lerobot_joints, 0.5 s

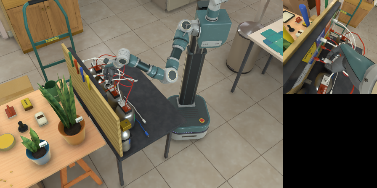R joints 62 21 61 91 -67 -96 60, 336 -676 1077, 38 -19 -91, -82 -52 -24, 12, tips 15 33 125, 24 59 125, 6 61 125, -10 43 56, -22 42 51. Torso joints 736. Base. Camera 1500 -564 2334, -64 5 -77, 7 100 1
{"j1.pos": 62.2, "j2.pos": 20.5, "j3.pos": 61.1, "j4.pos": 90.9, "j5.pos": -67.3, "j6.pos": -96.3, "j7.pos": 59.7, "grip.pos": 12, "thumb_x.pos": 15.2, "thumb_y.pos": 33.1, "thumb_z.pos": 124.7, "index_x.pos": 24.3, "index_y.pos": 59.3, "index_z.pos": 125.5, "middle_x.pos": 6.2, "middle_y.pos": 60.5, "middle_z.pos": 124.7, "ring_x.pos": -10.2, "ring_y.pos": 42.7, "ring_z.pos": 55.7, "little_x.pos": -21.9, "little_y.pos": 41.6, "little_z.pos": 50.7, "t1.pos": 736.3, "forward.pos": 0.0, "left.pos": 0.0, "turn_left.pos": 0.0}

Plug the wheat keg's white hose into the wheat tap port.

{"j1.pos": 70.0, "j2.pos": 30.6, "j3.pos": 58.7, "j4.pos": 68.0, "j5.pos": -73.3, "j6.pos": -102.3, "j7.pos": 64.2, "grip.pos": 0, "thumb_x.pos": 16.2, "thumb_y.pos": 53.1, "thumb_z.pos": 117.7, "index_x.pos": 22.3, "index_y.pos": 48.8, "index_z.pos": 121.5, "middle_x.pos": 5.7, "middle_y.pos": 52.0, "middle_z.pos": 120.7, "ring_x.pos": -10.7, "ring_y.pos": 42.3, "ring_z.pos": 56.1, "little_x.pos": -21.4, "little_y.pos": 41.4, "little_z.pos": 51.0, "t1.pos": 736.3, "forward.pos": 0.0, "left.pos": 0.0, "turn_left.pos": 0.0}
